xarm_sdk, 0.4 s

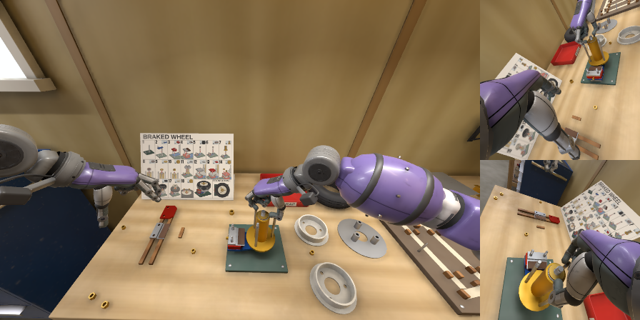R 469 -61 987, -7 4 -100, 50 86 0, 20, tips 17 23 106, 17 71 107, 6 43 74, -10 40 66. L 417 265 1067, 0 -1 -100, -71 71 0, 96, tips 15 12 123, 23 -102 126, 6 -105 126, -10 -40 66. Base. Head 1 33. Camera 159 2 1373, 84 2 -54, 2 -100 0
right.set_servo_cartesian([469.1, -60.7, 987.4, -179.8, -4.7, 149.7])
right.set_gripper_position(175)
right.move_thumb(16.7, 22.6, 106.2)
right.move_index(16.7, 71.2, 107.5)
right.move_middle(6.3, 43.4, 74.2)
right.move_ring(-9.9, 40.1, 65.8)
left.set_servo_cartesian([416.7, 265.4, 1067.0, -179.9, -0.4, -135.1])
left.set_gripper_position(850)
left.move_thumb(15.0, 12.4, 122.9)
left.move_index(23.1, -101.7, 125.6)
left.move_middle(6.2, -105.5, 125.6)
left.move_ring(-9.8, -40.2, 65.9)
base.move(0.0, 0.0, 0.0)
head.move(1.1, 32.8)

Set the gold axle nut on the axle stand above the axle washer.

right.set_servo_cartesian([468.2, -62.7, 1009.3, -179.8, -4.7, 149.7])
right.set_gripper_position(177)
right.move_thumb(16.6, 22.7, 106.1)
right.move_index(16.4, 71.2, 107.4)
right.move_middle(6.3, 43.5, 74.3)
right.move_ring(-9.9, 40.1, 65.2)
left.move_thumb(15.2, 11.7, 122.5)
left.move_index(23.6, -105.8, 123.9)
left.move_middle(6.1, -106.2, 125.7)
left.move_ring(-9.8, -40.8, 65.2)
head.move(1.3, 32.7)
